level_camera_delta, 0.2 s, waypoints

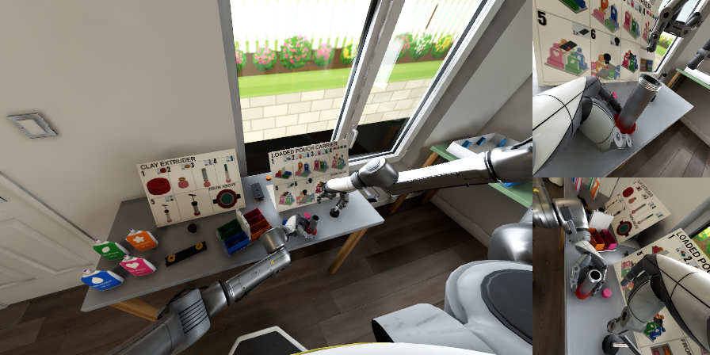R 264 592 458, 1 100 0, -92 1 39, 48, tips 11 6 134, 16 93 135, 6 47 79, -11 43 71. L 201 727 421, 82 57 -2, -3 0 -100, 26, tips 13 -19 134, 17 -75 135, 7 -48 68, -11 -47 60. Camera 744, 0 69 72, 100 0 0

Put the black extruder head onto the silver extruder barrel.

R522501516499464501501t500501500i500502500m500501501r500500501 L500500500500500500485t501480496i502520494m500500500r500500500
